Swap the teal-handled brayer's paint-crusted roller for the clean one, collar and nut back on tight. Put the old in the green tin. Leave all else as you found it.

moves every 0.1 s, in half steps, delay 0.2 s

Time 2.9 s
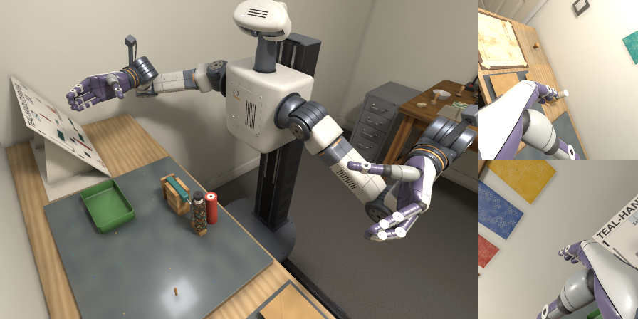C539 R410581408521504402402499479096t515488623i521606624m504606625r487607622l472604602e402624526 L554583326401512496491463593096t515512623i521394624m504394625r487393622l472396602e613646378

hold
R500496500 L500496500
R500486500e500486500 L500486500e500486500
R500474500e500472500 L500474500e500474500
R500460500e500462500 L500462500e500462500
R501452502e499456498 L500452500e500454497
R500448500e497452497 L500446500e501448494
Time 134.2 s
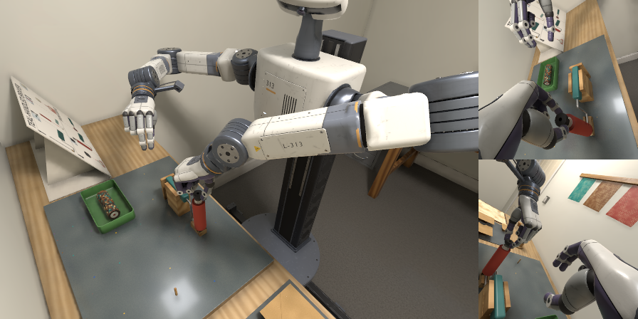C539 R443607393510582444514443419046t515516625i524577626m507577626r490540566l478539559e434594521 L477621363500600500590500457008t514469624i516437625m507455569r490458562l479460556e569541323

Lt499483496i504515495
Lt500483497i503516495
Lt501483497
Lt503483497i499516495
Lt497497500i502503500
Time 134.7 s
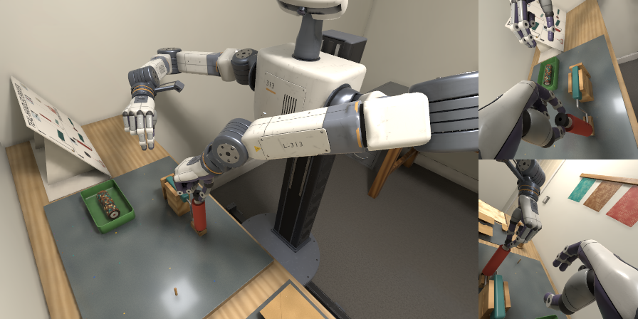C539 R443607393510582444514443419046t515516625i524577626m507577626r490540566l478539559e434594521 L478621363500600500590500457005t507467624i523438625m507455569r490458562l479460556e569541323

Lt497500500i504501500
Lt496502500i504499500
Lt499503500i502497500
Lt504506500i496494500
Lt511508500i490493500
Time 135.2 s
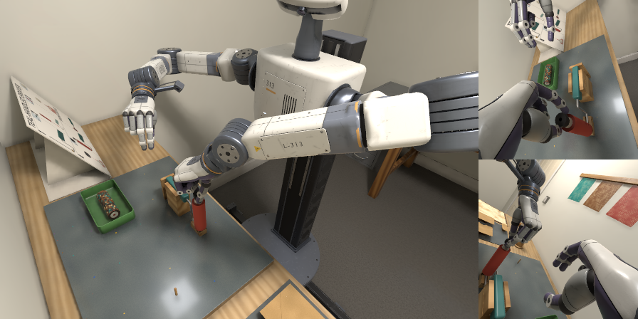C539 R443607393510582444514443419046t515516625i524577626m507577626r490540566l478539559e434594521 L478621363500600500590500457002t501465624i529441625m507455569r490458562l479460556e569541323

Lt514507500i487494500
Lt511502499i490499499
Lt506494499i495506499
Lt502486497i499514497
Lt501484497i501516497
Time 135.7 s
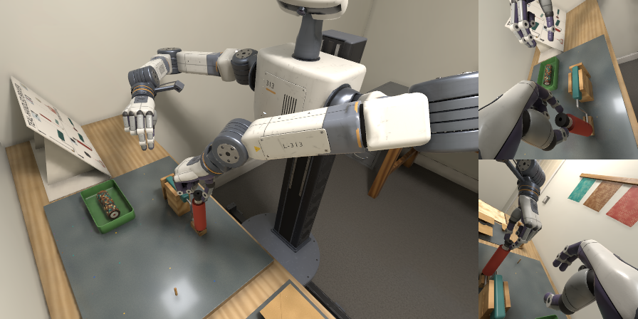C539 R443607393510582444514443419046t515516625i524577626m507577626r490540566l478539559e434594521 L478621363500600500590500457014t514473624i517433625m507455569r490458562l479460556e569541323

Lt498485497i502515496
Lt498486496i503515495
Lt498485496i504515495
Lt498484496i504515495
Li504515495
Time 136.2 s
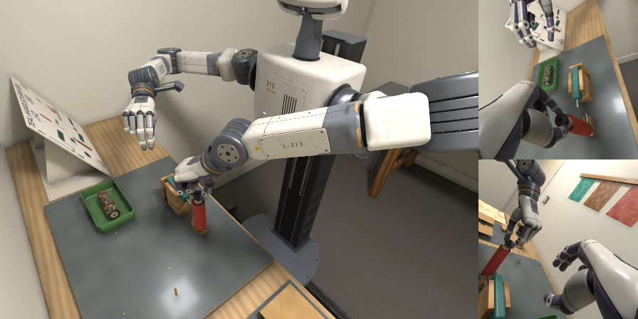C539 R443607393510582444514443419046t515516625i524577626m507577626r490540566l478539559e434594521 L478621363500600500590500457008t514469624i515437625m507455569r490458562l479460556e569541323

Lt499483496i503516495
Lt500482496i502516495
Li501516495
Li499516495
Lt497498500i504502500
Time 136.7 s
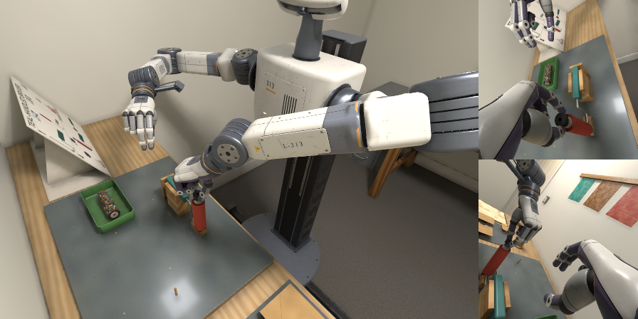C539 R443607393510582444514443419046t515516625i524577626m507577626r490540566l478539559e434594521 L478621363500600500590500457005t506467624i523439626m507455569r490458562l479460556e569541323

Lt496501500i505499500
Lt497502500i503497499
Lt502505500i499495499
Lt508507500i492493500
Lt513507500i487493500
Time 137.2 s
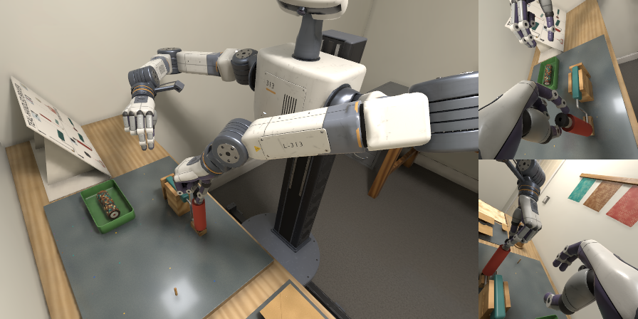C539 R443607393510582444514443419046t515516625i524577626m507577626r490540566l478539559e434594521 L478621363500600500590500457003t500465624i530440625m507455569r490458562l479460556e569541323

Lt512504500i488497500
Lt508498499i493503499
Lt504489498i498511498
Lt502484497i501516497
Lt498485497i502515497
